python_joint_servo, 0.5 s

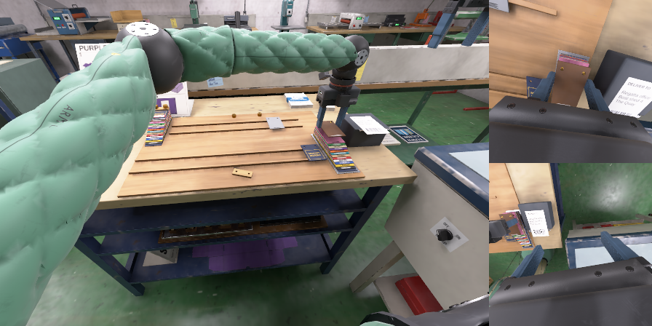R joints 0 113 14 92 114 -102 7, 599 -718 309, 0 0 -100, 0 -100 0, 110. L joints 106 -16 -95 71 107 -85 77, 643 -447 75, -1 0 -100, -14 -99 0, 57. Torso joints 473. Camera 142 -29 401, 74 -18 -65, -24 -97 -1
right.servo_j([0.007, 1.972, 0.248, 1.602, 1.984, -1.787, 0.127])
right.gripper.move(0.110)
left.servo_j([1.843, -0.283, -1.666, 1.233, 1.874, -1.491, 1.351])
left.gripper.move(0.057)
torso.move(0.473)

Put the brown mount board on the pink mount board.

left.servo_j([1.839, -0.286, -1.692, 1.241, 1.870, -1.465, 1.364])
left.gripper.move(0.053)
